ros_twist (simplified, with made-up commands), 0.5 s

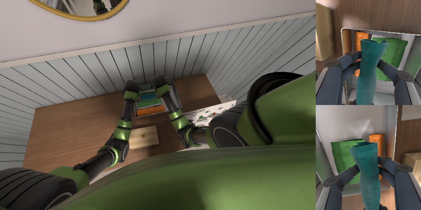R 523 -154 192, -10 1 -99, -99 8 10, 19, tips 0 -19 146, 12 18 147, -12 18 147. L 535 -4 193, -10 1 -99, 99 -9 -10, 18, tips 0 18 146, 12 -17 147, -12 -17 147. Base. Camera 92 -20 963, 41 -13 -90, -31 -95 0

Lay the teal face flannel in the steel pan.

right_twist: {linear: {x: 0.029, y: -0.021, z: -0.078}, angular: {x: 0.00, y: 0.00, z: 0.00}}
right_gripper: {position: 0.017}
right_thumb: {thumb_x: 0.000, thumb_y: 0.000, thumb_z: 0.000}
right_index: {index_x: 0.000, index_y: 0.000, index_z: 0.000}
right_middle: {middle_x: 0.000, middle_y: 0.000, middle_z: 0.000}
left_twist: {linear: {x: 0.031, y: -0.022, z: -0.078}, angular: {x: 0.00, y: 0.00, z: 0.00}}
left_gripper: {position: 0.015}
left_thumb: {thumb_x: 0.000, thumb_y: 0.000, thumb_z: 0.000}
left_index: {index_x: 0.000, index_y: 0.000, index_z: 0.000}
left_middle: {middle_x: 0.000, middle_y: 0.000, middle_z: 0.000}
cmd_vel: {linear: {x: 0.000, y: 0.000}, angular: {z: 0.000}}
